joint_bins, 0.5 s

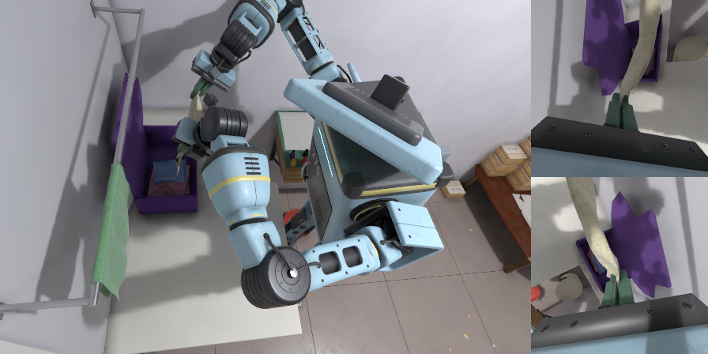R joints 146 50 -109 118 -84 74 -17, 450 -213 496, 54 7 -84, 84 -14 53, 2. L joints 119 22 -81 99 -93 76 -22, 479 -18 497, 46 -37 -81, -84 13 -53, 2. Torso joints 512. Base. Camera 419 498 1139, -18 -54 -82, -98 12 13

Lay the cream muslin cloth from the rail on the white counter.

118 101 116 151 114 124 208 10 100 151 126 138 136 114 79 9 128 128 128 128
